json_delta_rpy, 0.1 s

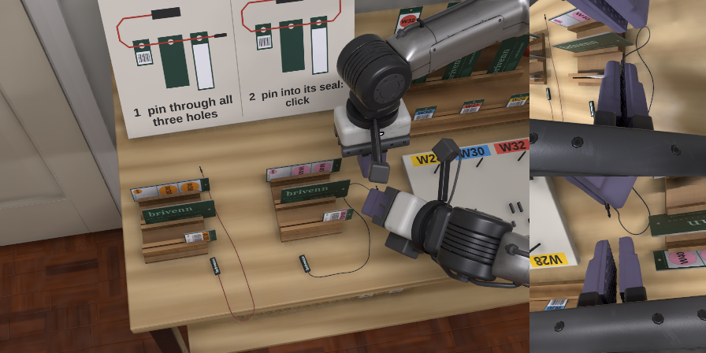R 288 7 81, -11 22 -97, 99 14 -8, 8. L 288 76 81, 50 -60 -62, -76 5 -65, 2. Base. Camera 475 443 884, -3 -46 -89, -100 4 2

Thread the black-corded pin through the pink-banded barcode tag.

{"right": {"position": {"x": 1.0, "y": 5.0, "z": -9.4}, "rotation": {"roll": 1.2, "pitch": -0.9, "yaw": -0.1}, "grip": 0.09}, "left": {"position": {"x": 3.0, "y": 5.2, "z": -3.8}, "rotation": {"roll": -1.1, "pitch": 2.2, "yaw": 0.5}, "grip": 0.00}}
